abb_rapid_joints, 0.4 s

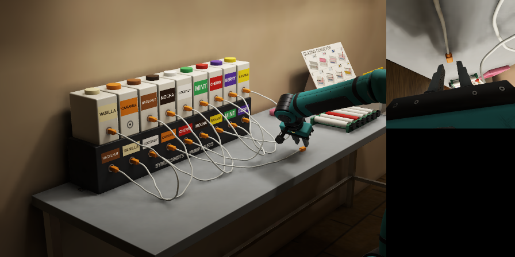R joints 21 -13 125 -45 61 98, 464 -305 41, -1 -66 -75, 99 -12 9, 28. Camera -175 1550 700, 49 -82 -30, -86 -51 -2
MoveAbsJ [21.3,-13.3,124.9,-45.3,60.8,98.2], vmax, fine, tool0;
g_MoveTo 27.8;

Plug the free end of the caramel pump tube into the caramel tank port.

MoveAbsJ [22.1,-12.3,126.3,-46.3,58.6,99.5], vmax, fine, tool0;
